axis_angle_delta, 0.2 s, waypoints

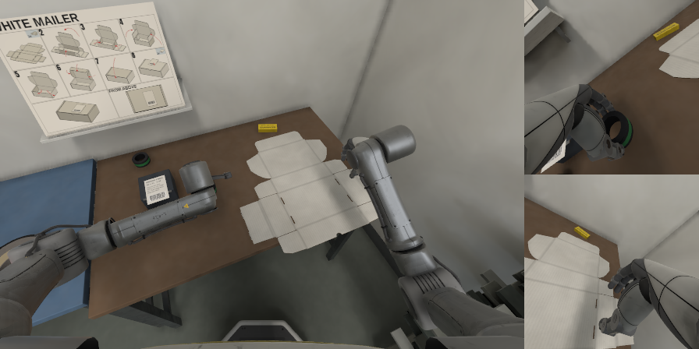R 630 -290 194, 0 0 -100, 100 0 0, 59, tips 13 14 134, 25 88 135, 6 89 135, -11 89 131. L 622 204 83, 1 0 -100, -93 -37 0, 59, tips 12 -13 134, 26 -88 135, 6 -90 135, -12 -83 131. Base. Head 0 52. Camera 132 0 779, 62 0 -79, 0 -100 0

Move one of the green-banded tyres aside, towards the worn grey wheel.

right position: 0.0 0.0 0.0; rotation: -0.63 -0.77 -0.12 0.1; gripper: 5.9; thumb: 0.0 0.0 0.0; index: 0.0 0.0 0.0; middle: 0.0 0.0 0.0; ring: 0.0 0.0 0.0
left position: -15.2 9.6 1.2; rotation: -0.31 0.71 -0.63 0.8; gripper: 4.4; thumb: 0.1 -3.0 -0.6; index: -0.2 1.8 -0.3; middle: 0.0 1.1 -0.2; ring: 0.0 0.3 -0.1
base: 0.0 0.0 0.0
head: -0.1 0.0
